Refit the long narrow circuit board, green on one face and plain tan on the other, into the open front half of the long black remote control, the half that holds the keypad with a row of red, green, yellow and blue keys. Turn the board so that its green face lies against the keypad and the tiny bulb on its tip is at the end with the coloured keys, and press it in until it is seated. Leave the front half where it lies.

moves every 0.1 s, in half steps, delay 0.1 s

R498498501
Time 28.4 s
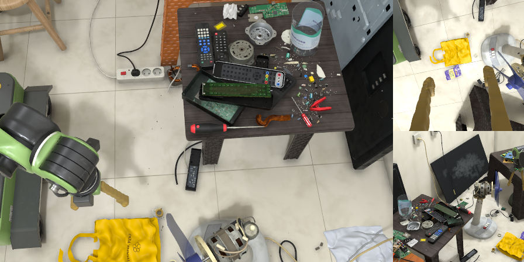C566 R442742312500600500600500506096e373572352

R500504503
R501518502e506530485
R501536502e505546486
R500544500e506552485
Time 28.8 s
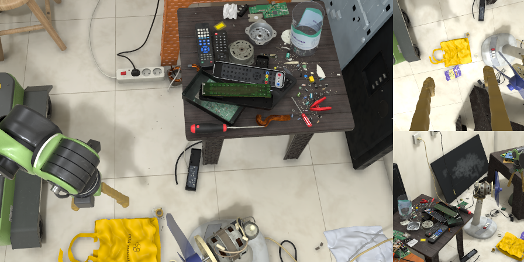C566 R442745312500600500600500506096e373574352

R500540500e509548483
R500532503e503544488
R500516503e495532491
hold
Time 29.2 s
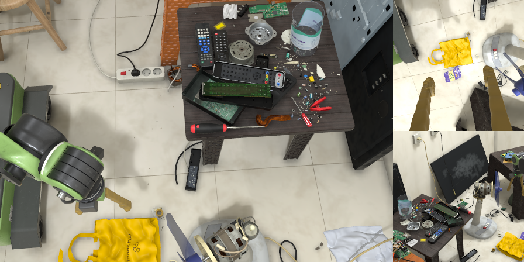C566 R442754313500600500600500506096e374582351

hold
hold
hold
R516500508498494497460
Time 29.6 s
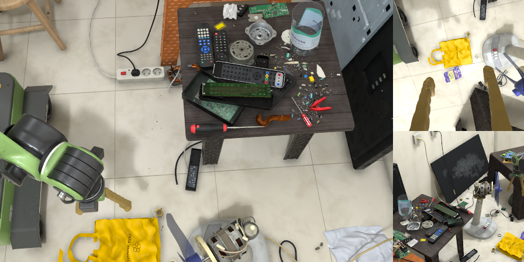C566 R442754312500600500600500506096e373583352

R535500516492486493460
R560500525486478488460
R579498533483472485460
R598500545481464479465
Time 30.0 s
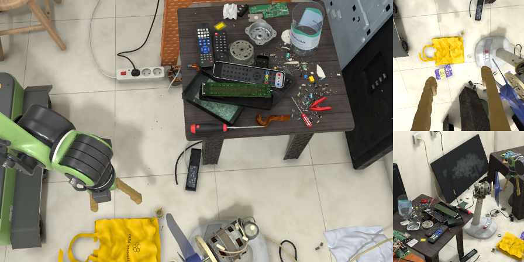C566 R452754316507600493598495519084e375584355

R610500554479458476500
R614500566476456476500
R612498573476456476500
R607500579476456476500
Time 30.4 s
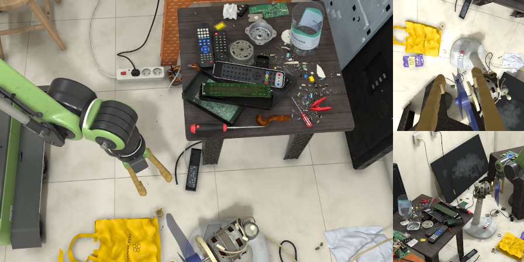C566 R476754329526595482586486550053e382587364

R603502584476456476500
R597500592476458476500
R590502597478458474500
R584502605478458474500
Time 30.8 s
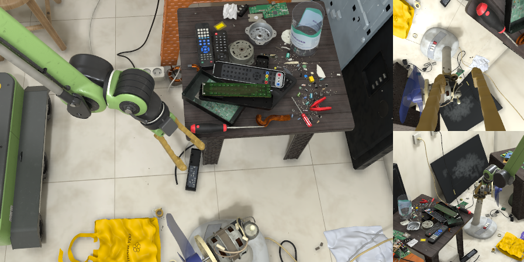C566 R498754348548585478562485577053e390592375

R579502608478460474500
R571502615478462474500
R563504618477462477500
R556504621477462477500
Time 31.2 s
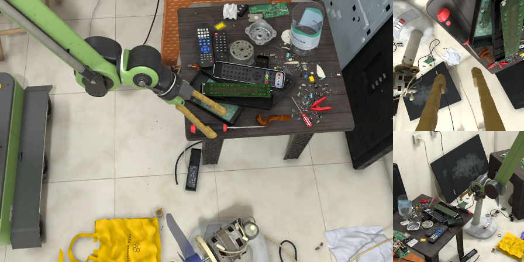C566 R514755372568571481535491593053e398600386

R550504620479464476500
R539504609483468478500
R531504592485472481500
R523502566490480487500
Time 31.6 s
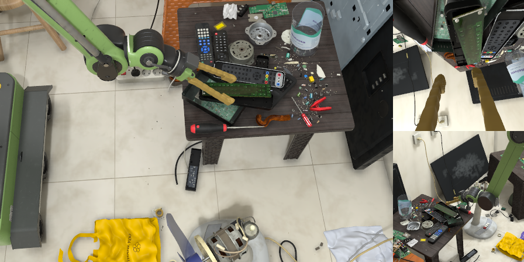C566 R524755396582556490510503599053e404609398

R515502542494488492500
R506500521
hold
R499498496502498499500
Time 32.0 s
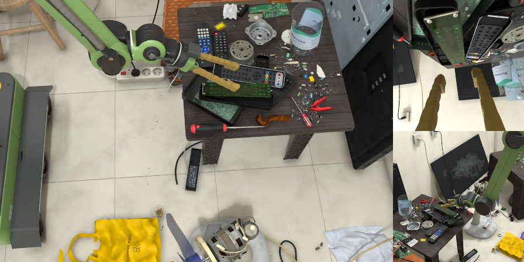C566 R527756405586551494503507600053e407613401

hold
hold
hold
hold
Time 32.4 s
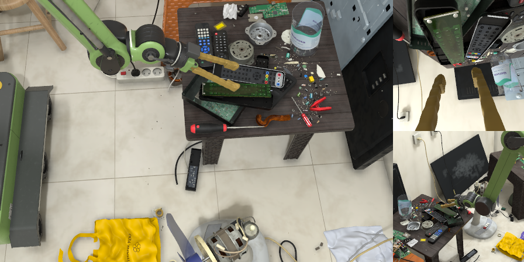C566 R527756404586551495502507600053e407613400

R502500499
R502498496
hold
hold
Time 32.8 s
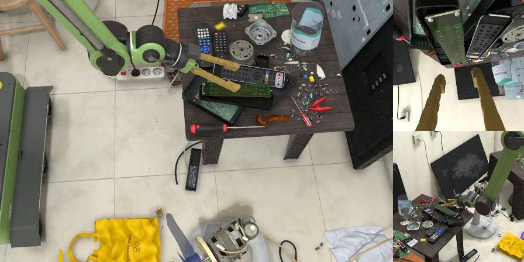C566 R527756404586551495502506600053e407612399

R499500498
hold
R506504498
R522512498
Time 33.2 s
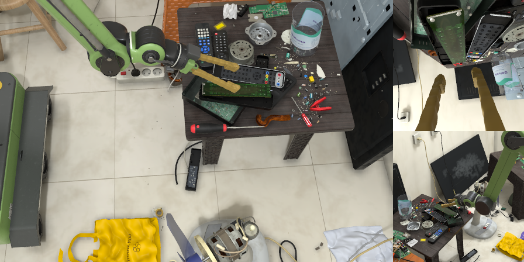C566 R527756404586551495502506600053e407612399

R540522497
R556530497
R562534498
R554534498
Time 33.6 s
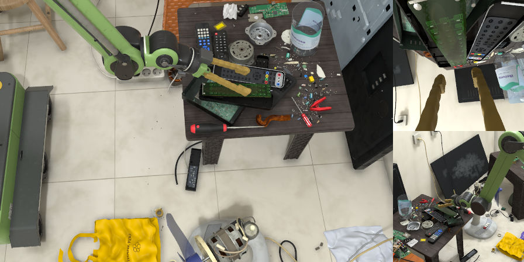C566 R537761403586551495502507600053e411618399

R542532498
R523530497
R512528496
R503522498
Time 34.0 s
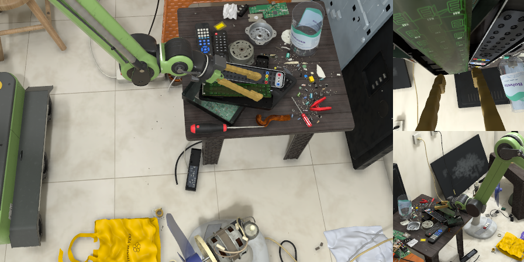C566 R544768403586551495502507600053e415628398

R500516497
hold
hold
R500498500501502502486
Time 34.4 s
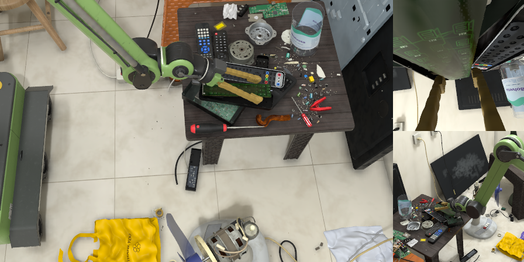C566 R545771403586551495502507600053e417631398

hold
R499500498500500500500
hold
hold
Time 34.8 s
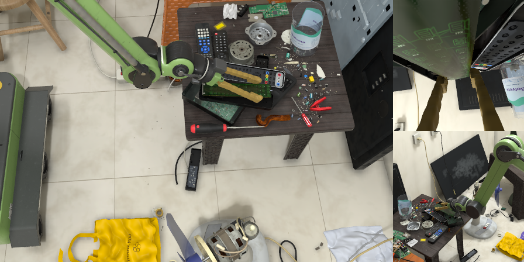C566 R544771403586551495503506600044e417631399

hold
R502500499500500500494
hold
hold
hold
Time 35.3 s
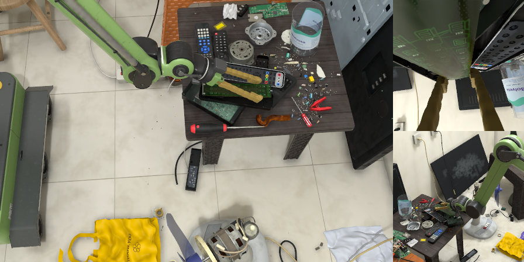C566 R545771403586551494503506600044e417631399

hold
hold
R500500500
hold
R500500500
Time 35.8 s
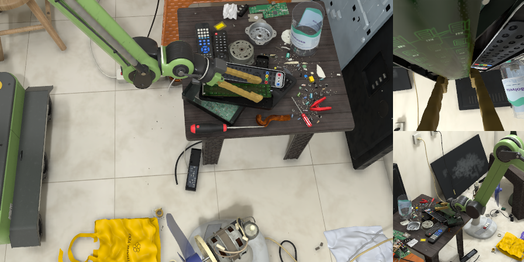C566 R545771403586551494503506600044e417631399

R500500500
hold
hold
R490496500500502500500
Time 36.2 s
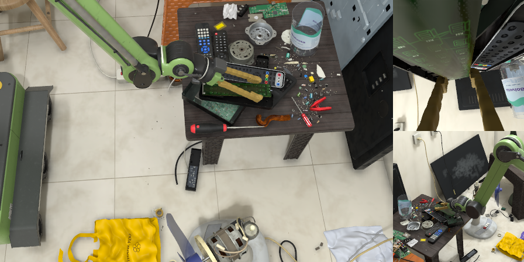C566 R545771403586551494503506600044e417631399

R477492500500504500500
R463492501500508500500
R453498501500510500500
R454502500500510500500
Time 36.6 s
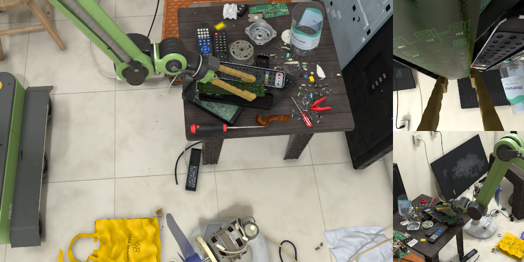C566 R538770404586551491507507600044e415629400

R466504499501508502510
R480504500500504503509
hold
R500500500500500500500
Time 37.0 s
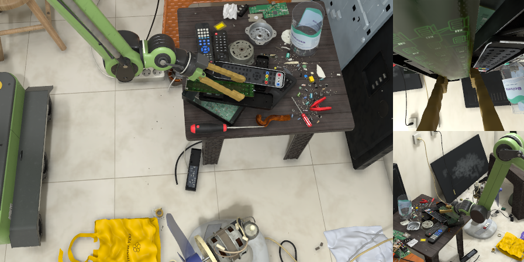C566 R532771404585551487511507599047e414627403

hold
hold
R492484499502500509500
R477468503502502519500
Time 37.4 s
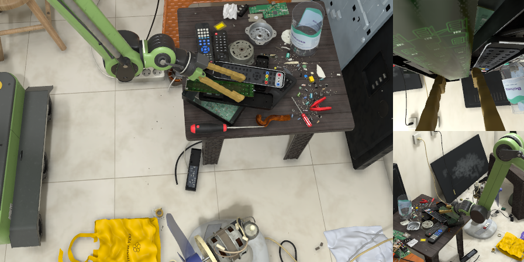C566 R532771404584552487511507599053e414627403

R448466508502502526500
R423478512505502529500
R406484509505502529500
R399492510503502530500
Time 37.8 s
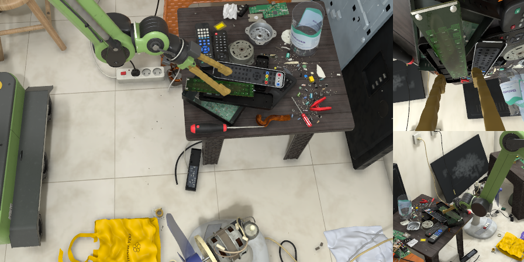C566 R519765406573567487511506599053e407613403

R399496510502502529500
R402498510502502526500
R421498508504502522500
R446498506502502516500
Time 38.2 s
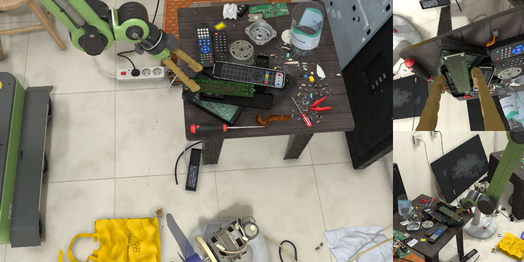C566 R496763409557581488511506599053e397600404

R474500502
R492500499501500504500
R500500497
hold
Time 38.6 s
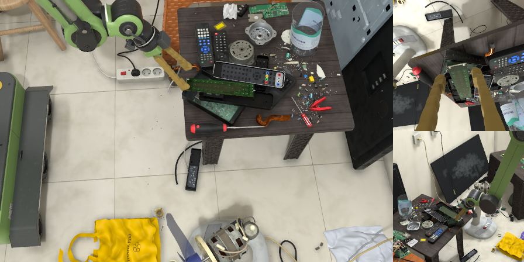C566 R492764409553584488512507599053e395598404

R502502499
R503514498
R505526496
R506530495
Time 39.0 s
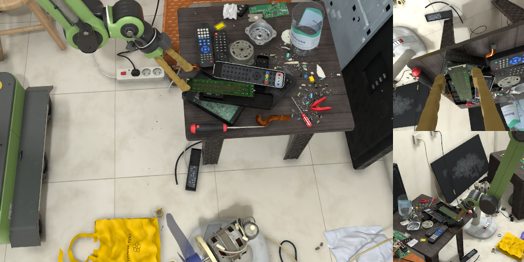C566 R493766409553584488512507599053e396599404

R505526496
R503522498
R500516497
R500510497
